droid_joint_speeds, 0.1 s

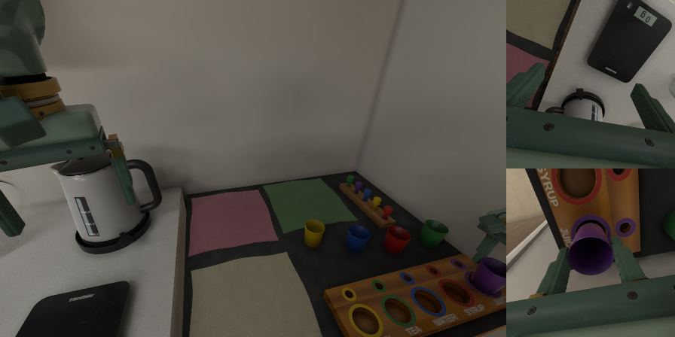R joints 40 131 -76 109 -77 57 -119, 171 -624 955, 0 0 -100, 97 -24 0, 50. L joints 134 19 -98 89 -96 116 -150, 453 57 1183, 0 0 -100, 0 100 0, 110. Torso joints 302. Base. Head -28 30. Camera 160 -43 1363, 76 -41 -50, -47 -88 0

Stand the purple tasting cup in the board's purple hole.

[-0.01, -0.07, -0.04, -0.02, -0.02, -0.06, 0.05, 0.57, 0.00, 0.00, 0.00, -0.01, 0.00, 0.00, 0.00, 0.00, 0.000, 0.000, 0.000, 0.00, 0.00, 0.00]
